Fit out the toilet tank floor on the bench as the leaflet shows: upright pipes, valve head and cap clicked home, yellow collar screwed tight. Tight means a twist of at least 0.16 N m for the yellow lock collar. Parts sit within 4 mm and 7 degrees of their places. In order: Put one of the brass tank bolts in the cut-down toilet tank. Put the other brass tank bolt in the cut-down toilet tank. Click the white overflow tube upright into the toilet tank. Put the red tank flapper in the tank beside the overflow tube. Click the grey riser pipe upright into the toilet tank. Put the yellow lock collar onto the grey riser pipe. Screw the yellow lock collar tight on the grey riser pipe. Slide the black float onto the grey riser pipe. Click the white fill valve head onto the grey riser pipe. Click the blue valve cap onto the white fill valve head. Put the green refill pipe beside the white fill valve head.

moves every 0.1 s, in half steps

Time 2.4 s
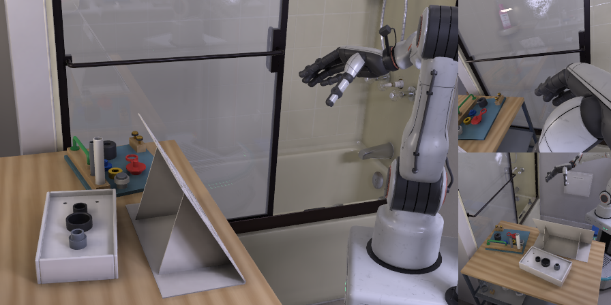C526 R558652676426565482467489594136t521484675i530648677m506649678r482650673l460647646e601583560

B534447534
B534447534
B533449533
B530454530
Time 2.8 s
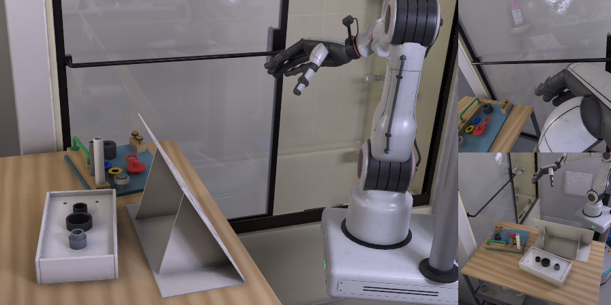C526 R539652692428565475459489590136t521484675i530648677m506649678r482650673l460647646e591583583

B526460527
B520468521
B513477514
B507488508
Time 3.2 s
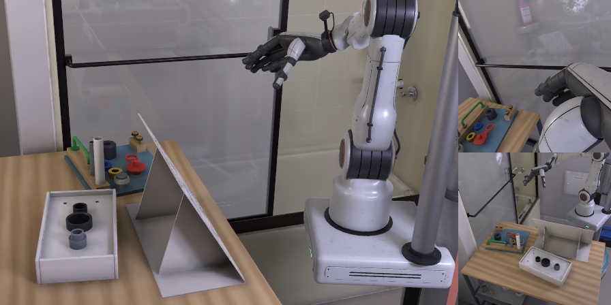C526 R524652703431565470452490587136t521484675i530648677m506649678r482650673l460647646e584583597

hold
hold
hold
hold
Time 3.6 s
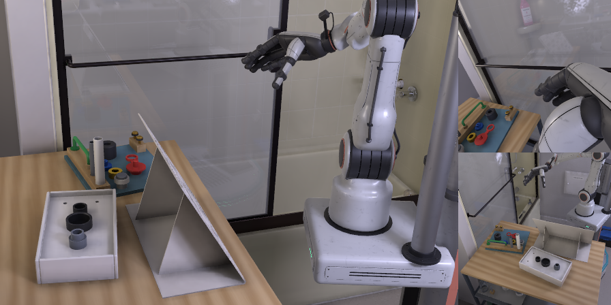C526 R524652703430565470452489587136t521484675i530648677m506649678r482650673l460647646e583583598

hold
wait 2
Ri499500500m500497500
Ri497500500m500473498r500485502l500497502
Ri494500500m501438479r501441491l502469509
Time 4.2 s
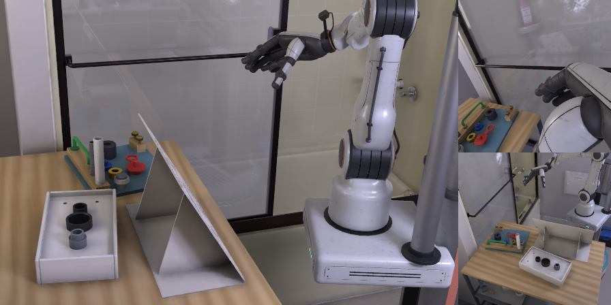C526 R524652703430565470452489587136t521485675i529648677m506640678r482646673l460646646e583583598

Ri493500499m502424446r502417458l509424494
Rm503446440r503431425l510415454
Rm502478458r502470435l506447436
Rr501495467l501487452
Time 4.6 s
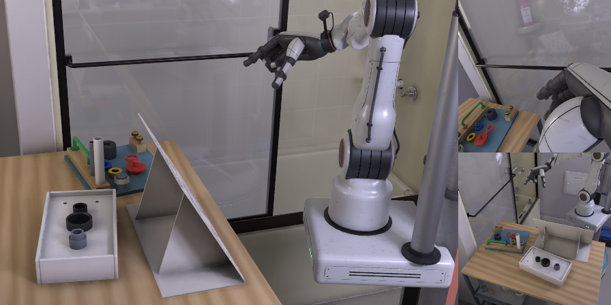C526 R524652703430565470452489587098t521484675i522644678m508564620r485558613l469557621e583583598

Rm500498491r501500492l500501479
Ri500501500m500500493r501500497l501501493
R488502501504498499500t500506501i500496500l501500496
R470508505507494496500t500511501i500490500r500500499
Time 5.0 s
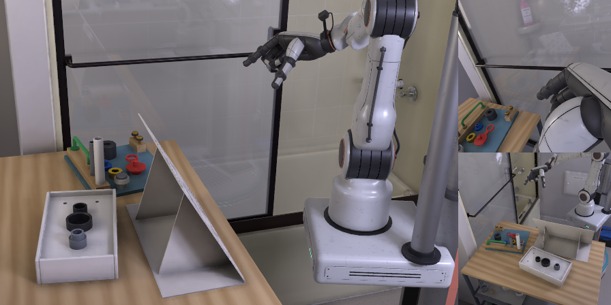C526 R523652703431566470452488587095t521486676i522642678m509562605r486557594l470555586e583583598

R446516508513488493500t500513501i500488500
R428520510520484489500t500513500i500489500
R420522510524482488500t500512500i500488500
R420522510528480487500t500512500i500488500
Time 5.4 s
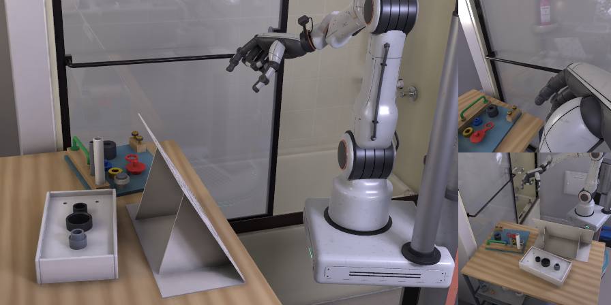C526 R512656705438573471442483580073t522501677i522628678m509562605r486557594l470555585e584583605

R427520511528480487500t500513500i500489500
R430518508528482487500t500512500i500488500
R430518508528480489500t500511500i500488500
R434518507528480489500t500510500i500488500
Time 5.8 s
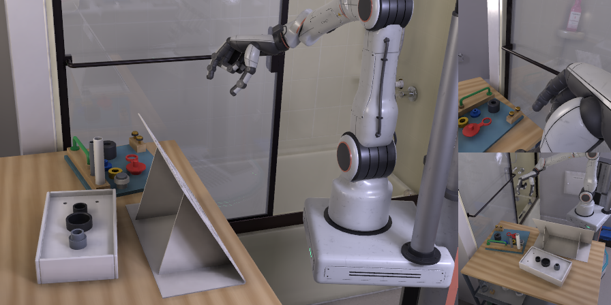C526 R496661707450584477429475565049t522517677i522612678m509562605r486557594l470555585e583582612

R436518507528480489500t500510500i500488500
R438516506528480489500t500510500i500495500
R440516506528480487500t500510500i499495500
R440518506528480487500t500503500i500493499r500500499l500501499
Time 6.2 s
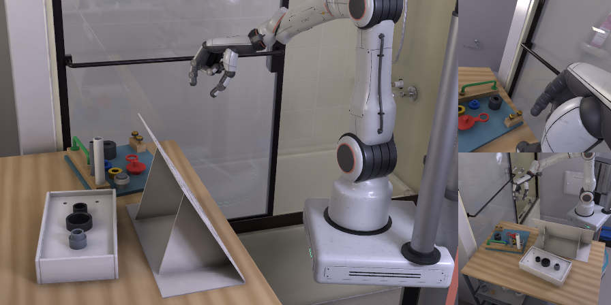C526 R483666709461591488417471547031t522529677i522601678m509562605r486557594l470555585e579583620

R442518505528480489500t501517496i502477494m500500497r500501496l501501497
R442518505528480489500t500502500i499500500m500500501r499500500l501500500
R442518505528480487500t501513498i501492498m500500499r500500499l501500499
R440520506528480487500t499494502i498512503m500500502r500500502l500500501
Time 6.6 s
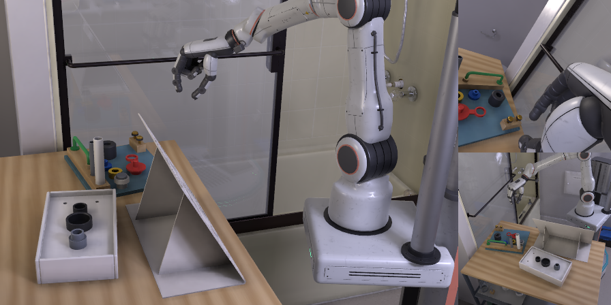C526 R469671711473596504407473524016t522540676i522591677m509562605r486557593l470555584e573585626

R440520506528480489500
R440520506528478489500
R440522506528478489500
R440524506528478487500
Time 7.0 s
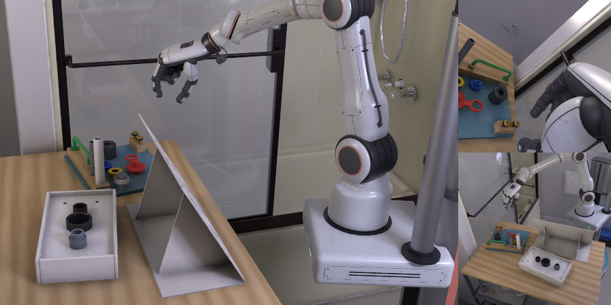C526 R455676714480596519402479503023t521535677i521598678m509562605r486557593l470556584e565587631

R438526506528480487500
R434528509528480489500
R432534509528478489500
R429538512528478487500
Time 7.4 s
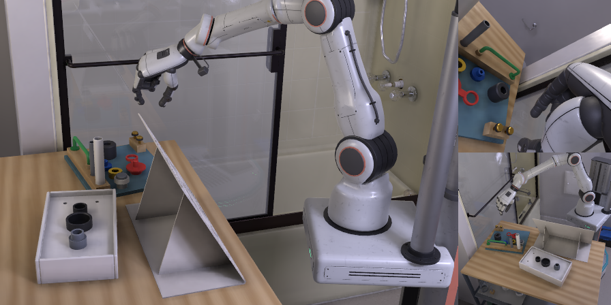C526 R441683716485592536402490484024t521535677i521598678m509562605r486557593l470556584e555592637

R435540513524480490500
R449540512519484494500
R472536511514490497500
R489528505508496500500
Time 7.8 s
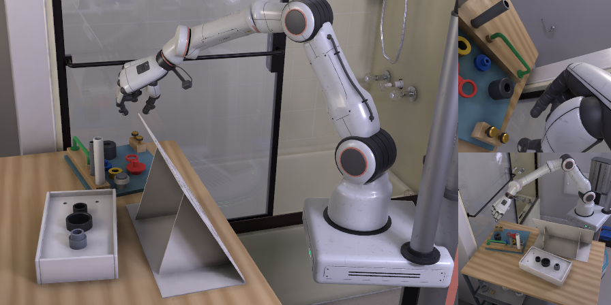C526 R430692719486587547404500472024t521535677i521598678m509562605r486557593l470556584e545598642

R498518502504498501500
hold
hold
hold
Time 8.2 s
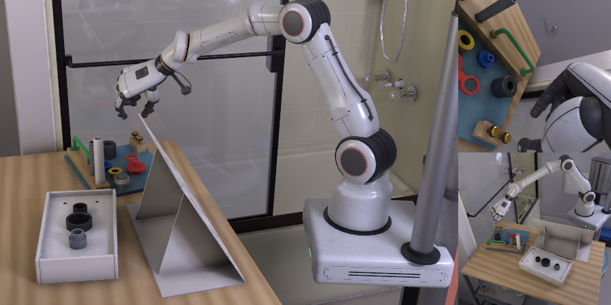C526 R429694720486587548404500471024t521535677i521598678m509562605r486557593l470556584e544599642

hold
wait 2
R503494497
hold
hold
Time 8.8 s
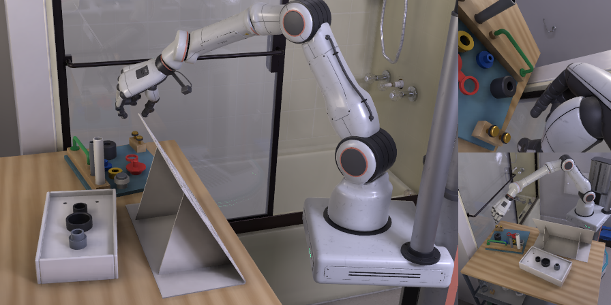C526 R430694720486587548404500471024t521535677i521598678m509562605r486557593l470556584e544598642

hold
R507498496
R511500493
R514524497
R515552501
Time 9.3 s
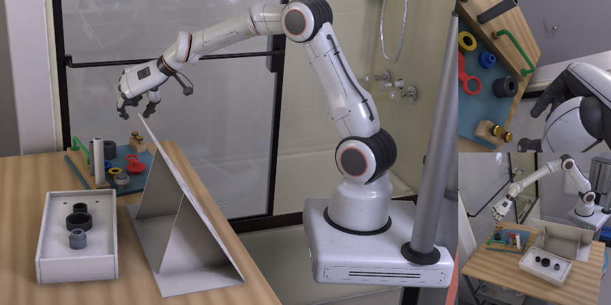C526 R431696719486586548404500471024t521535677i521598678m509562605r486557593l470556584e545598642

R513560503
R509548502
R506534501
R504526499
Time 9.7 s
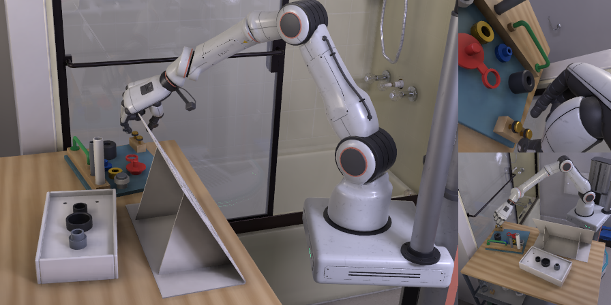C526 R433706720486587548404500471024t521535677i521598678m509562605r486557593l470556584e543600644

R502512500
R502502498
hold
hold
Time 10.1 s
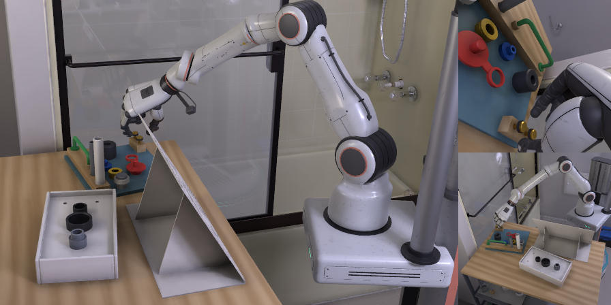C526 R433709720486587548404500471024t521535677i521598678m509562605r486557593l470556584e542601645

R502510500t500504500i500496500
R502522500t500506500i500494500
R502524498t500506500i500494500
R502512498t500505500i500493500
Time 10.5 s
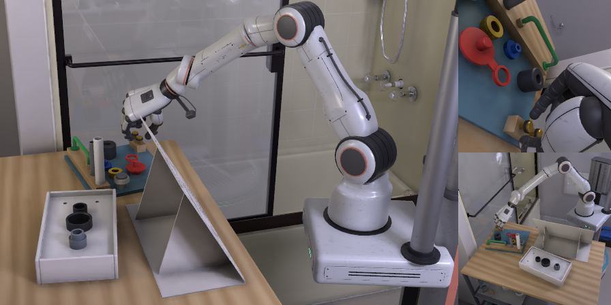C526 R433713720486587548404500471016t521540677i522593678m509562605r486557593l470556584e541602646

R502504498t500505500i500493500
R502500500t500504500i500493500
Rt500505500i501493500
Rt500505500i501493500
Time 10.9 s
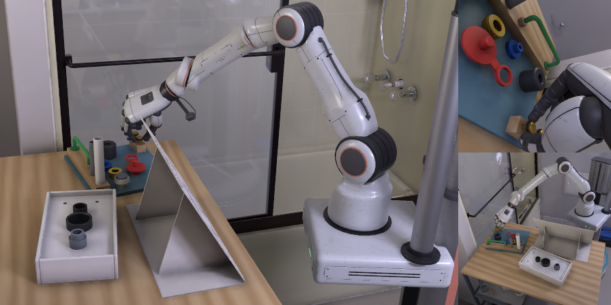C526 R433714720486587548404500471008t521545677i522586679m509562605r486557593l470556584e541603646

Rt500503499i501496499
Rt501507498i501492497m500500497r500500498l501500498
R502496500t501512496i502488495m500499495r500500496l501500496
R502478500t501513496i502487495m500500495r500500496
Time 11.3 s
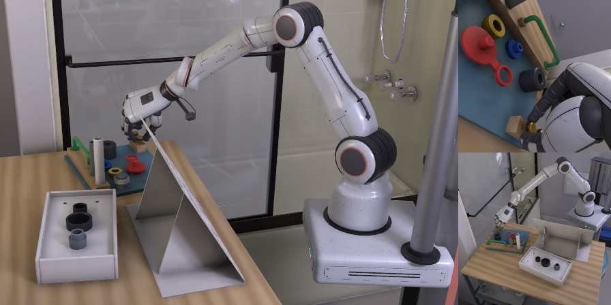C526 R433714720486587548404500471006t521545677i522584679m509562604r486557592l470556583e541603646

R501456496t501514496i502486496m500500495r500500496l501501496
R493434485m500500495r500500496l501501496
R481426470m500500496r500501496
R466428450m500500496r500501496l500501497
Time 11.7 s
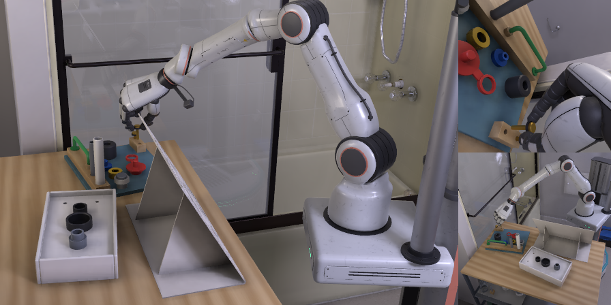C526 R431702717485586548404500471006t521546677i522583679m509562597r486557586l470557578e543599642

R458436434m500500496r500501496l500501497
R453442422
R455450418m500500496r499501497l500501497
R458456415
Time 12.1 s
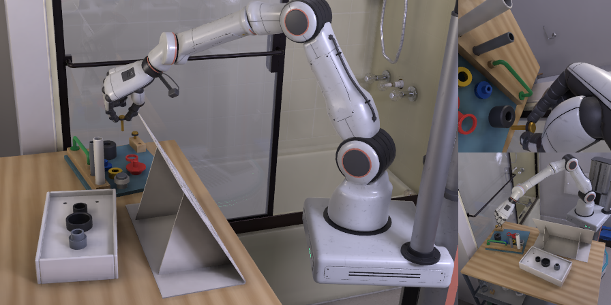C526 R421689701486586548404500471006t521546677i522583679m509562592r486558582l470558574e544596634

R459460411m500501497r499502498l500501498
R458462407
R462470406
R464474406m500501499r500502499
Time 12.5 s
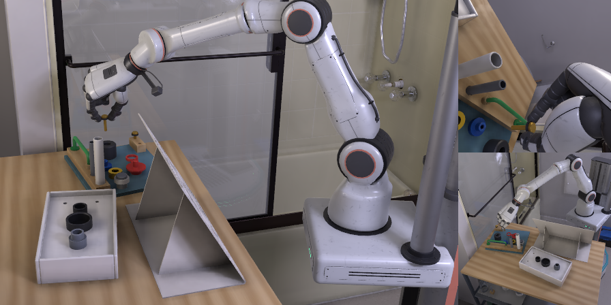C526 R412682681486586548404500471006t521546677i522583679m509563590r486560580l469559572e543594626

R467478403
R471482402
R473486400500500502500
R474492397
